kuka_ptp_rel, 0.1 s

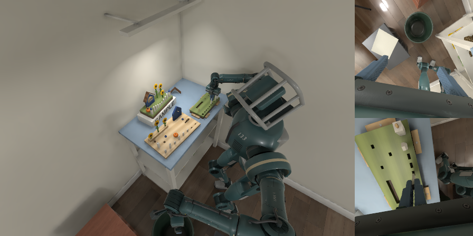R joints 94 140 -96 129 -94 89 -58, 122 -517 105, 1 1 -100, -74 68 0, 5. L joints -38 129 38 96 119 -81 28, 459 341 240, 0 0 -100, 0 -100 0, 110. Torso joints 409. Base. Camera 427 508 1060, 0 -66 -75, -100 7 -6

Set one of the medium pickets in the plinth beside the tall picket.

R: PTP_REL {A1 0.73, A2 0.76, A3 -1.16, A4 -1.99, A5 -0.86, A6 -0.05, A7 -3.10}
R: GRIP(0.0)
L: PTP_REL {A1 -0.27, A2 -0.14, A3 -0.16, A4 0.35, A5 -0.29, A6 0.50, A7 0.18}
SET_torso({t1 4.0})
